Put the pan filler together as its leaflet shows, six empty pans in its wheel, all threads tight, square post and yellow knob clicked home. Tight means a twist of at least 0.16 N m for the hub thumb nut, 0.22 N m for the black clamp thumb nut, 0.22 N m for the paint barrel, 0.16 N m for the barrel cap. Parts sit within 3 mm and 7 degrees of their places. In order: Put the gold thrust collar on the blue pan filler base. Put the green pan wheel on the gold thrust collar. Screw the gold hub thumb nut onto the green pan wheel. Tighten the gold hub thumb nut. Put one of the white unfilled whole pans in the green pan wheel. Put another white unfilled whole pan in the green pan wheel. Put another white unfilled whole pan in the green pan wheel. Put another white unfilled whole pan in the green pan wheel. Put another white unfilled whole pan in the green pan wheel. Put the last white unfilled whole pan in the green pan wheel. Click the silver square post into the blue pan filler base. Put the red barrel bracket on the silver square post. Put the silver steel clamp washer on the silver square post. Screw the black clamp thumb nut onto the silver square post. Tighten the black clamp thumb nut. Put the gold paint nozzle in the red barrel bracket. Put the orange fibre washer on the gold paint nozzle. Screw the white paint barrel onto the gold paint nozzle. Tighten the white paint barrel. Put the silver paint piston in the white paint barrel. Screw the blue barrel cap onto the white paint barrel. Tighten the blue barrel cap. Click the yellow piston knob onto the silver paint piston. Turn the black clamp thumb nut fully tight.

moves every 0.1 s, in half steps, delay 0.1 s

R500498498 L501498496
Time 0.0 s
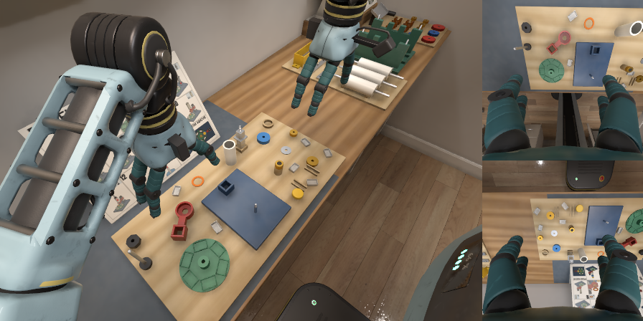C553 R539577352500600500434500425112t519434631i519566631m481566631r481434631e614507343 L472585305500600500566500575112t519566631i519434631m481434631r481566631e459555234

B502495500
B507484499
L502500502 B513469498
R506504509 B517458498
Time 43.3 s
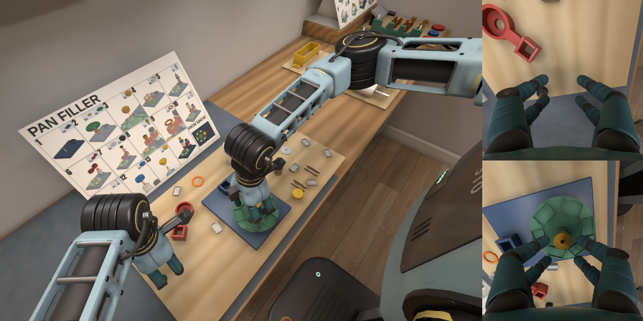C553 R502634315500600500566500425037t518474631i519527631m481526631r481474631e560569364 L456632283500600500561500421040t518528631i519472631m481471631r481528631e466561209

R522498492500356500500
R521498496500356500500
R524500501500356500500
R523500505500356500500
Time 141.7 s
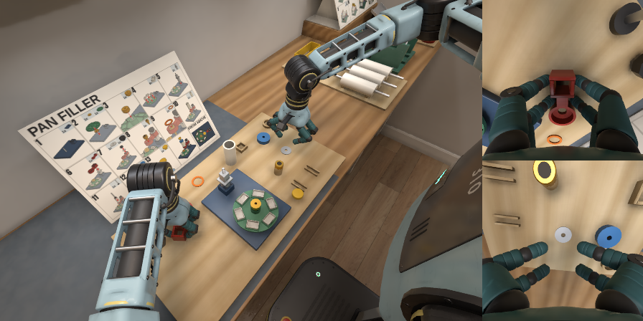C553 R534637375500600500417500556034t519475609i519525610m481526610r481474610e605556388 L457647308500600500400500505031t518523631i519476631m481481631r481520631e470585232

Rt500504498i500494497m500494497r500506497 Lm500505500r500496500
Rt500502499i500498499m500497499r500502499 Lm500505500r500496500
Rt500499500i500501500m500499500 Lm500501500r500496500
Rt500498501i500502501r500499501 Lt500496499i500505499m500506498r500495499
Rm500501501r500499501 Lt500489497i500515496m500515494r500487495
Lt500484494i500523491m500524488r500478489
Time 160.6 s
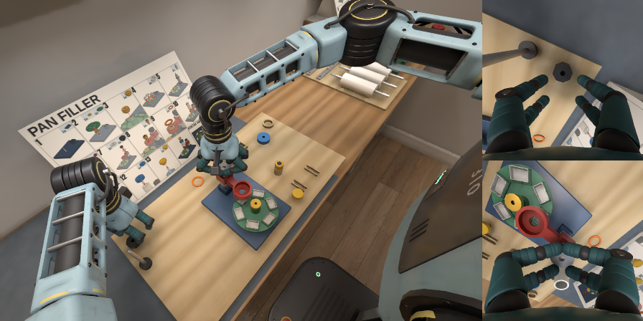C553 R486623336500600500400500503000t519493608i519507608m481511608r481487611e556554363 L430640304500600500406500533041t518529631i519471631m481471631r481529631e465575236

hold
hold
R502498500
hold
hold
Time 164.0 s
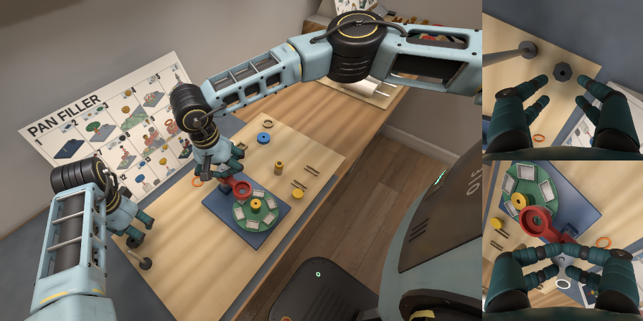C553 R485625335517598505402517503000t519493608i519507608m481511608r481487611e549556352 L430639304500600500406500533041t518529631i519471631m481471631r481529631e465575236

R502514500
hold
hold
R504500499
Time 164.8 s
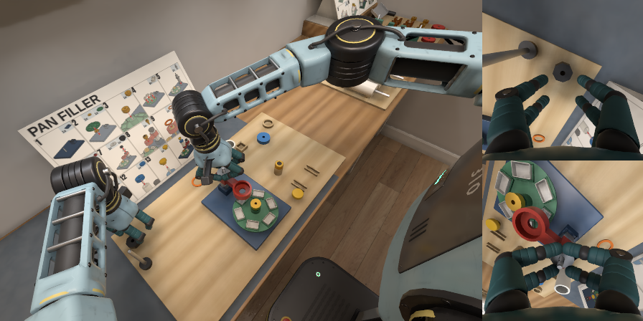C553 R485628335517598505402517503000t519493608i519507608m481511608r481487611e549558352 L430639304500600500406500533041t518529631i519471631m481471631r481529631e465575236

Rt500496500i500503500m500501500r500501497 L494506499500454500500
Rt500490501i500509501m500506500r500496498 L492508498500436500500
Rt500489501i500512502m500509501r500493499 L492512498500436502500
R502496498t500490501i500510501m500509501r500493500 L496520499500454502500
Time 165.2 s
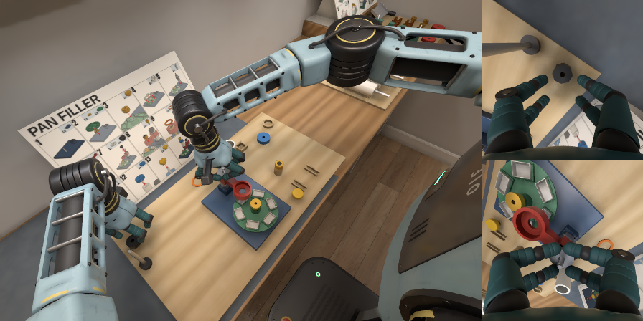C553 R485628335517598505402517503005t519489608i519510608m481512608r481487609e549558352 L429640304500600500401501512041t518529631i519471631m481471631r481529631e465575237

R502490498m500505501r500495500 L500528500
R504466501500504502500t500498500 L502526498
R511446504502512502500 L502520498t500494499i500504500m500505500r500495500
R545446522505544507500
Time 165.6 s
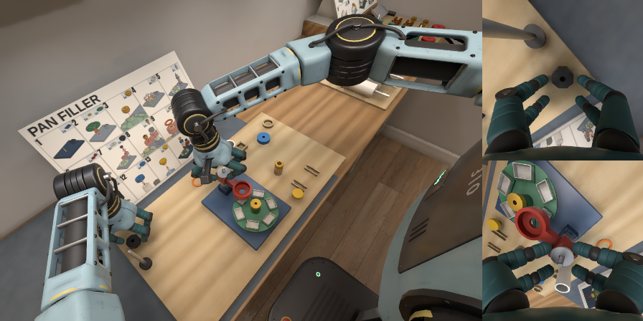C553 R485626335517598505402517504024t519479609i519520609m481520609r481480609e549557352 L428645304500600500400500492041t518529631i519471631m481471631r481529631e466577238

R582464540508576510500 Lt500495500i500504501m500505500
R613482554509600514500 Lt500496500i500504500m500505500r500495500
R626492559509610514500 Lt500496500i500504500m500505500r500495500
R630496560508614512500e621474595 L504498501t500495500i500505500m500505500
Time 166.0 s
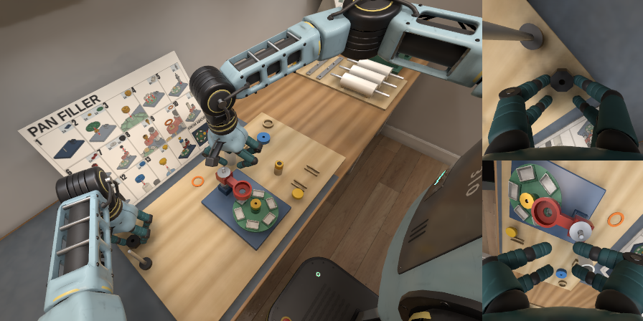C553 R496619340512599504409510540025t519479609i519520609m481520609r481479609e559551367 L428646303500600500400500492031t518522631i519476631m481476631r481524631e466578239

R630500560506614511500 Lt500501500i500499500m500505500r500496500
R630500560502614511500 Lm500505500r500496500
R626504559502612511500 Lm500505500r500496500
R612524550498608510500 Li500501500m500505500r500496500
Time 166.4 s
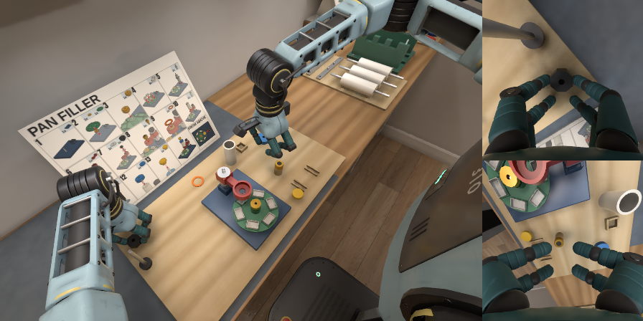C553 R518619351505600502454500589025t519479609i519520609m481520609r481479609e582546382 L428646304500600500400500492031t518522631i519475631m481482631r481518631e467578239

R589550541498600508500 Lm500505500r500496500
R556566524497568504500 Lm500505500r500496500
R527568510500534500500 Lm500505500r500496500
R508546502 L500500498m500505500r500496500
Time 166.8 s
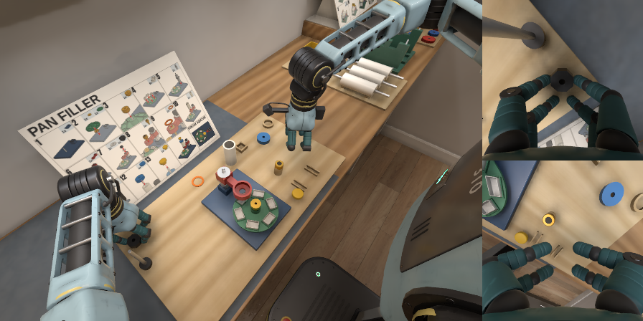C553 R534625359500600500511500599025t519479609i519520609m481520609r481479609e602550388 L428646304500600500400500492031t518523631i519476631m481488631r481514631e467578239

R502524498 Lm500505500r500496500
R502506498500500500500e498496500 Lm500505500r500496500
Lr500496500
Lr500496500
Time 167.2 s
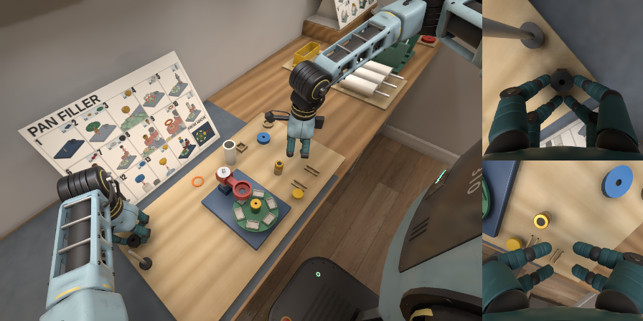C553 R535632359500600500515500599025t519479609i519520609m481520609r481479609e601552388 L428646304500600500400500492031t518523631i519476631m481494631r481509631e467578239

Li500502500r500499500
Lt500491497i500515495m500514493r500487493
Lt500482493i500528489m500526484r500475485
Lt500477490i500534483m500532477r500468478
Lr500469479
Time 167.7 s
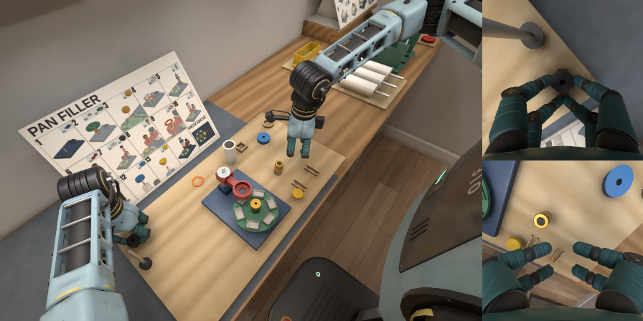C553 R535632359500600500515500599025t519479609i519520609m481520609r481479609e601551388 L428646304500600500400500492026t518521630i519479631m481496631r481507630e467578239

R500498498
Lr500470479
Lt500479492
hold
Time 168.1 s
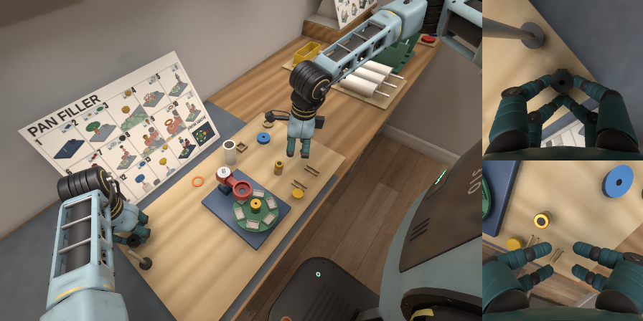C553 R535631359500600500515500599025t519479609i519520609m481520609r481479609e601551388 L428646304500600500400500492025t518520630i519479631m481497631r481506630e467578239

hold
Rt500498503i500502503m500502503r500498503
Rt500489513i500511513m500511513r500489513
Rt500474521i500528521m500528521r500472521
Rt500465518i500538518m500538518r500462518
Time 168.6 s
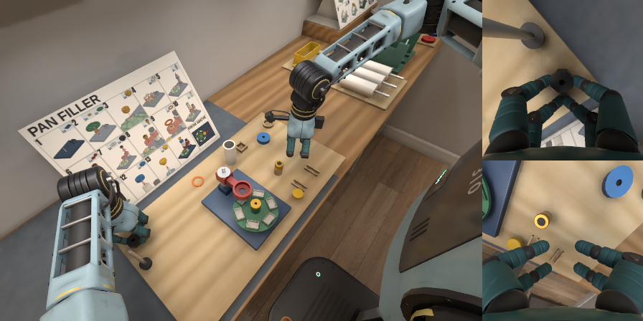C553 R535631359500600500515500599038t519472618i519527617m481527617r481473617e601551387 L428646304500600500400500492025t518520630i519479631m481497631r481506630e467578239

Rt500468509i500533510m500533510r500467510
Rt500481501i500518503m500518502r500482503
Rt500492499i500510500m500510499r500490499 Lm500530478r500471479
Rt500497499r500496499 Lm500529478r500472479
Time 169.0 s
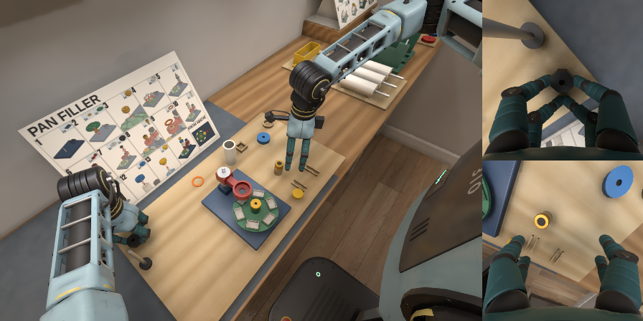C553 R535631359500600500515500599109t519437632i519561632m481561632r481438632e601551387 L428646304500600500400500492025t518520630i519479631m481497631r481506630e467578239

hold
Rt500512500i500489500m500488500r500512500 L502494498
Rt500512500m500488500r500512500 L502488498m500529478
Rt500511500i500490500m500489500r500511500 L502472498500496500500r500471480
R502498498t500511499i500491499m500490499r500510499 L504450501500488500500m500528478r500472480
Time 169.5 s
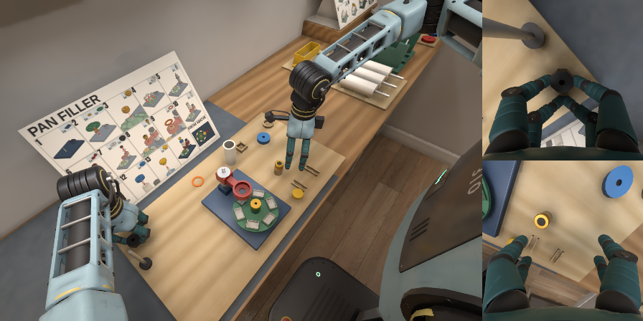C553 R535631359500600500515500599098t519444632i519558632m481557632r481443632e601551387 L428646304500600500400500492025t518520630i519479631m481497630r481507630e466578238

Rt500511500i500490500m500489500r500511500 L511422506500478500500m500529478r500470480
Rt500511500i500490500m500489500r500511500 L525398516500472500500
Rt500512500i500489500m500488500r500512500 L547390528500470498500
Rt500512500i500490500m500489500r500511500 L567394543500468498500
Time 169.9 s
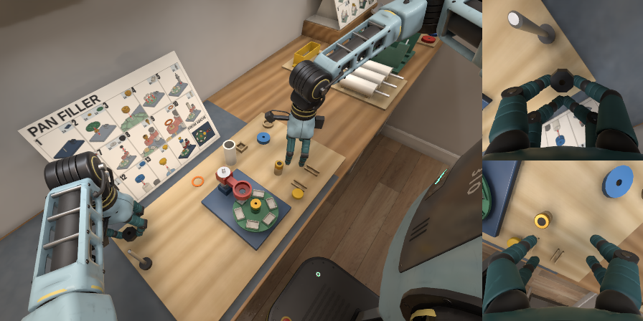C553 R535631359500600500515500599074t519457631i519547632m481545631r481455631e601551388 L430634305500600500402500482025t518520630i519479631m481497630r481507630e465574237

Rt500512500i500490500m500489500r500511500 L585408555500468498500
Rt500507500i500489500m500488500r500512500 L597426563498468500500
Rt500505500i500489500m500495500r500505500 L608442570498468500500
Rt500504500i500495500m500494500r500506500 L613458573498468498500
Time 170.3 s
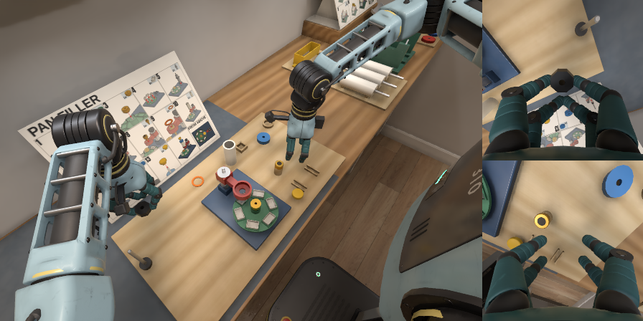C553 R535631359500600500515500599048t519471631i519535632m481532631r481468631e601551387 L443618313500600500407500463025t518520630i519479631m481497630r481507630e464570240

Ri500494500 L615468575500468498500
Rt500505499i500492498m500491498r500509498 L617478576500468498500
Rt500501500i500497500m500498500r500502500 L617486576500468498500
Rt500499500i500499500 L615494573500468500500
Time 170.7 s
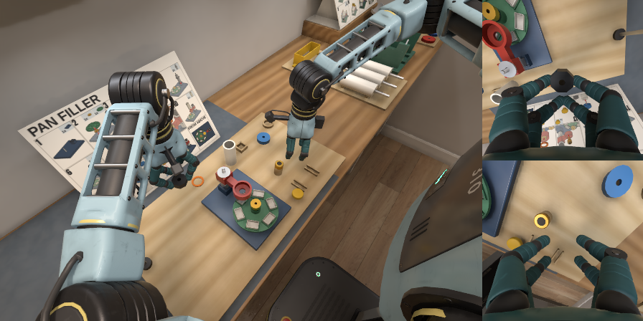C553 R535631359500600500515500599035t519475631i519526631m481526631r481475631e601551387 L462612326500600500416500445025t518520630i519479631m481497630r481507630e467570251

Ri500501500 L597506563500468500500
Rt500499500m500501500 L571524543500472500500
Rr500499500 L540530523500478498500
L519522508
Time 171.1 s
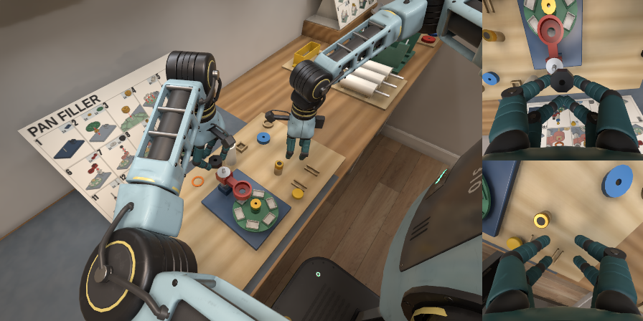C553 R535631359500600500515500599035t519474631i519525631m481525631r481475631e601551387 L480612338500600499428499430025t518520630i519479631m481497630r481507630e472572263

hold
hold
R500498498
hold
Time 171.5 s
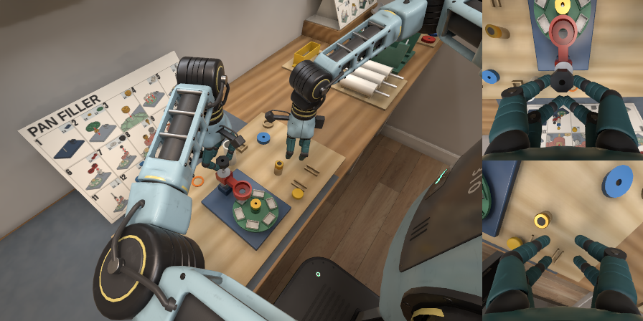C553 R535631359500600500515500599035t519474631i519525631m481525631r481474631e601551388 L482615339501600499432500427025t518520630i519479631m481497630r481507630e474573265

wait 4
Lt500480492i500534482m500530478
hold
hold
hold
L499500494502500500500
L500502490502500498500
L500506492502500498500
L501508494
